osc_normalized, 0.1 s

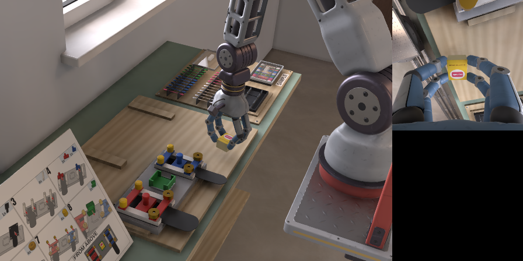R 605 -141 74, 0 0 -100, 97 -25 0, 32, tips 18 -25 146, 18 23 146, -18 23 146, -18 -24 146. Camera 245 1003 899, 30 -77 -56, -91 -40 6

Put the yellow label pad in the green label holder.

[0.046, 0.114, 0.045, -0.001, -0.001, 0.247, 0.73, 0.000, 0.000, 0.000, 0.000, 0.000, 0.000, 0.000, 0.000, 0.000, 0.000, 0.000, 0.000]
